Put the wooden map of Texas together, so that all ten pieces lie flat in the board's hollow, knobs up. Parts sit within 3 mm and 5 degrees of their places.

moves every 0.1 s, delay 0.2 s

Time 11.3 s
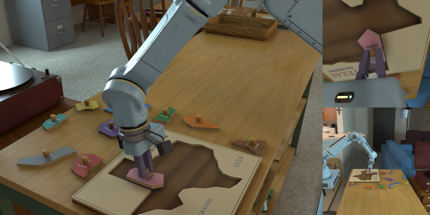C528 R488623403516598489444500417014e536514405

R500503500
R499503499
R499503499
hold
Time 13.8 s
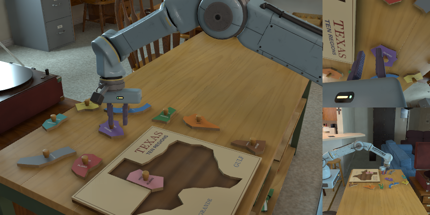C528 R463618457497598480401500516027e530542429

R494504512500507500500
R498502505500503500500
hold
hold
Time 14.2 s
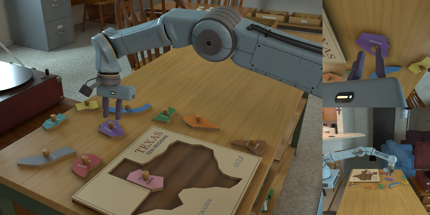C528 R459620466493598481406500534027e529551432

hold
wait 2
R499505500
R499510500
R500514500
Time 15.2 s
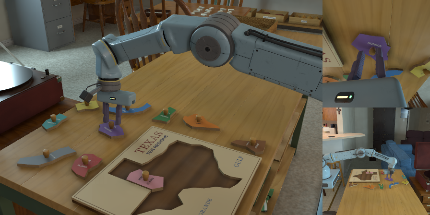C528 R459626466493598481406499534027e528554433

hold
hold
R500499500
R500493500
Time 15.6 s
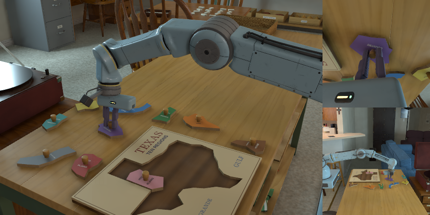C528 R459628466493598481406499534015e528555433

R500485499500499500500
R504478494500495500500
R509476488500490500500
R517477479500482500500
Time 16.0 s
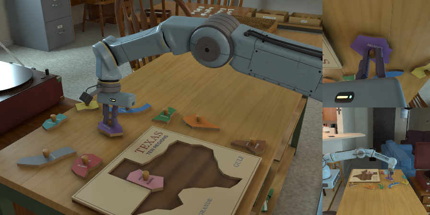C528 R459623466493598481406499533014e529550432

R524484471500474500500
R531491462500467500500
R535497456500462499500
R539500452500459499500e516460484
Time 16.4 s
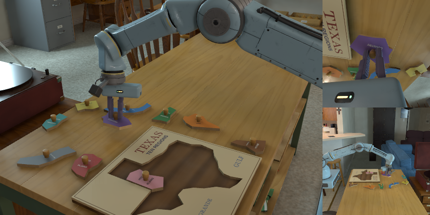C528 R467615456498598480400499503014e533531426

R541500451500457499500e517463484
R541499453500458499500e516467482
R541500451500457499500e516469480
R542500451501457500500
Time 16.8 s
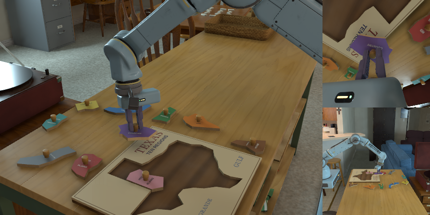C528 R484615436510598483416499445014e541515419

R541499454501458500500
R537499459500463499500
R530500466500469499500
R522502476500477499500
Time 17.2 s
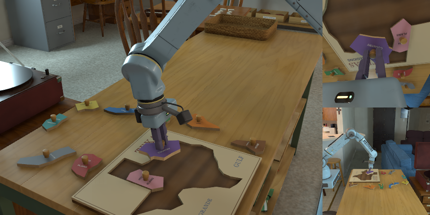C528 R501615415518598493465500406014e547503409

R514504485500486500500
R508510492500492500500
R504515496
R501513498
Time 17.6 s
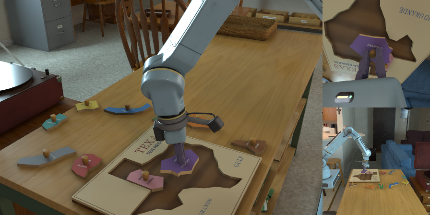C528 R510616406520598499495500400014e548501405

R500509500500500500500
R500504500
hold
R500500500
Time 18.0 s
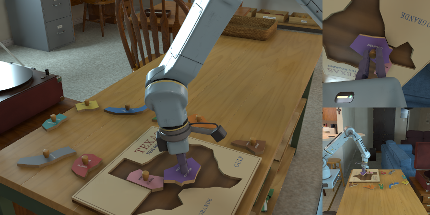C528 R510621405520598500497500400014e546503405

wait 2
R500501500
R500503501
R499504501
R499504501
R500505500
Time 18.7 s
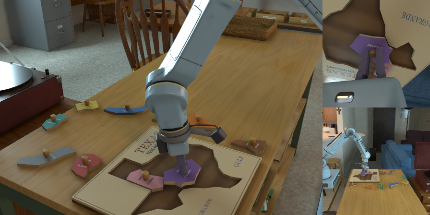C528 R510622405520598500497500400014e545504406

R500505500
R500504499
R500504499
R500503499
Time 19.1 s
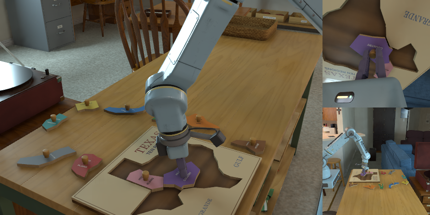C528 R510624405520598500497500400014e544505406

R499502499
R499502499
R500501499
R500501499499500500500
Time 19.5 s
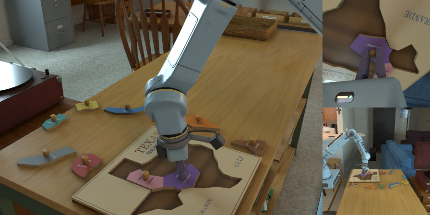C528 R510626405520598500497500400014e543506406

hold
hold
R500501499500500500512
hold
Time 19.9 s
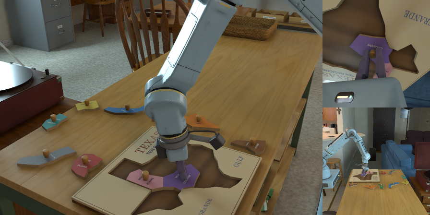C528 R510626405520598499497500400014e543506406

hold
hold
R500496499
R500488497
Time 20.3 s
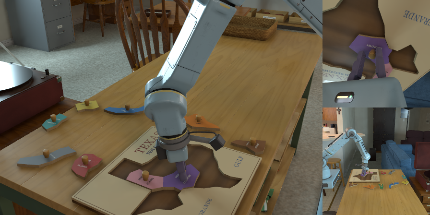C528 R510626405520598499497500400027e543506406

R499482500500499500500
R496483507500497500500
R492488518500494500500
R488495529500490499500
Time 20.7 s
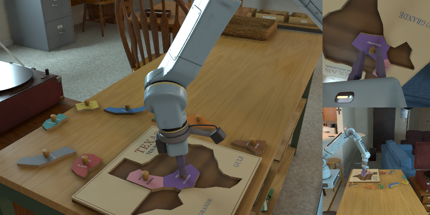C528 R509620405520598500499500400027e546503406

R484499538500486499500
R480500547500484500500
R479500551500483500500
R480500551500482500500
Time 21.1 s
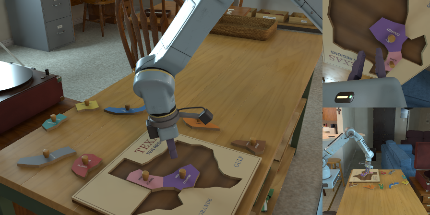C528 R502618421520598504518500402027e546506413

R479501552500482500500
R479500551500482501500
R478500552500482501500
R478500553500482500500
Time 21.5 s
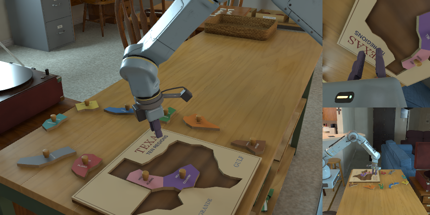C528 R494618443519598509543500410027e544514424

R478501553501482500500
R478501552501482500500
R478500552500482501500
R478500553500482501500
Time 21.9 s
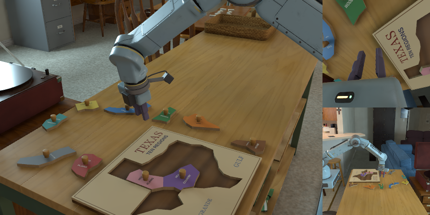C528 R484618466516598514566500425027e541526434

R480501549500483500500
R482503541501485500500
R486505531501489501500
R491506520500493501500
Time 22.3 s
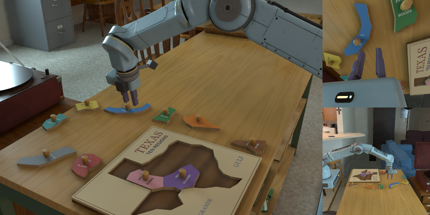C528 R476619487512598517583500444027e538543442

R495505512500496500500
R497503505500498500500
R499500501
hold
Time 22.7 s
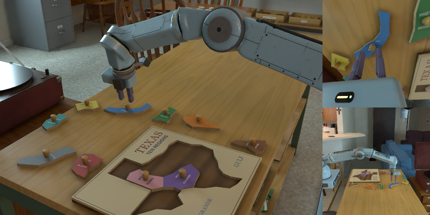C528 R473620493511598518586500450027e536551444

hold
hold
R500504501
R500508502
R500512501
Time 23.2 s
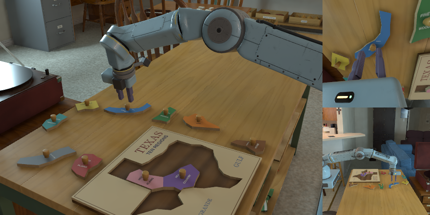C528 R473620493510598518587500450027e536551444

R500514500
R501513500
R500510500500500500473
hold
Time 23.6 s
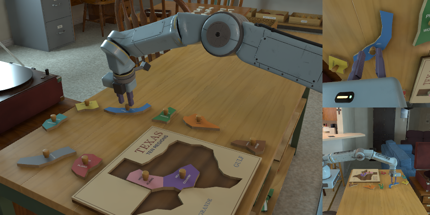C528 R473626494510598518586500450027e536555444

R500501500
hold
hold
hold
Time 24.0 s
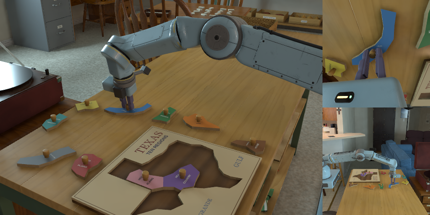C528 R473627494510598518587500450015e536555444

R500499500
R500493500
R500485499
R503478496500502500500
R507476490500505500500
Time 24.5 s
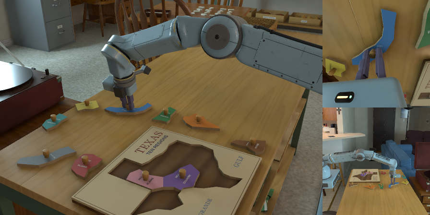C528 R473625494510598518586500450014e536553444

R513478482500509500500
R520484473500513500500
R526491465500518500500e516454491
R531496458500521500500e516457489
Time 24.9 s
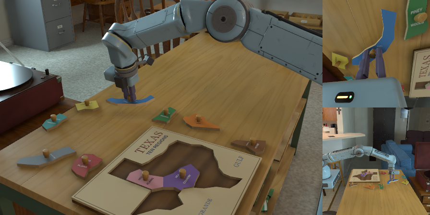C528 R477616488512598517581501442014e540537441

R532500455500522499500
R533500453500523499500
R533500453500523500500
R533500454499524500500
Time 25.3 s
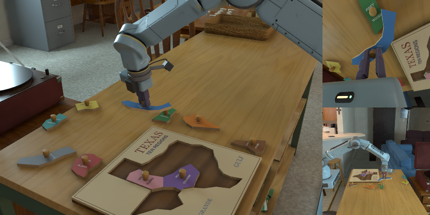C528 R490615470516598513559501420014e547520435

R533500454499524500500
R532500454500523500500
R533500454500523499500
R532500455499523499500
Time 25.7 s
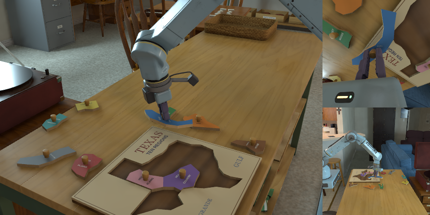C528 R505615451519598507528501404014e552507426

R532500454499523500500
R532500455500523500500
R528500461500520500500
R523500468499517500500
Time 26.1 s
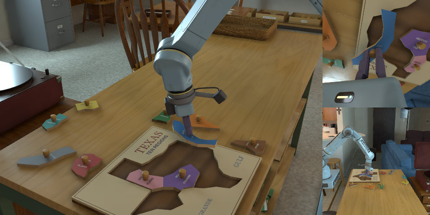C528 R519615431520598499493501400014e557498417

R517502476499513500500
R511505485500508500500
R505510492500504499500
R502514496
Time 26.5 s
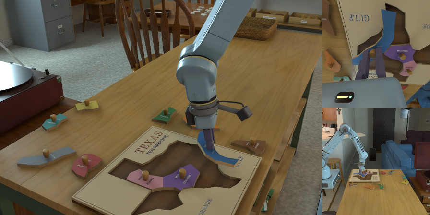C528 R528616418519598494470500405014e559495412

R501513499
R500509500
R500505500
hold
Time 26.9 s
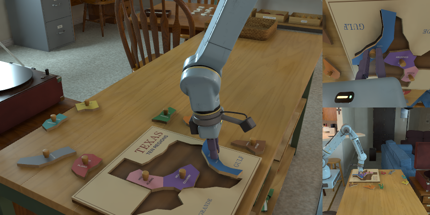C528 R529621417520598494468501405014e555498413

hold
hold
hold
R500500500500501501500
R499502500
